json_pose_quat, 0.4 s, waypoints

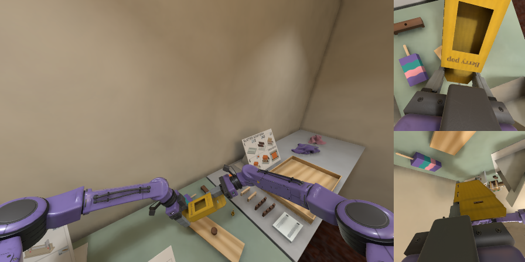R 593 -40 1067, -12 86 -50, -99 -14 -1, 1. L 542 67 994, 7 -49 -87, -99 -14 0, 65. Base. Camera 143 3 1586, 92 3 -39, 4 -100 0
{"right": {"position": [0.593, -0.040, 1.067], "rotation": [0.330, -0.655, 0.565, 0.378], "gripper": 0.001}, "left": {"position": [0.542, 0.067, 0.994], "rotation": [0.168, 0.729, -0.634, 0.196], "gripper": 0.065}, "base": [0.000, 0.000, 0.000]}

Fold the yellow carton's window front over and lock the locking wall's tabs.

{"right": {"position": [0.595, -0.039, 1.066], "rotation": [0.326, -0.658, 0.564, 0.379], "gripper": 0.000}, "left": {"position": [0.544, 0.068, 0.995], "rotation": [0.168, 0.733, -0.629, 0.197], "gripper": 0.060}}
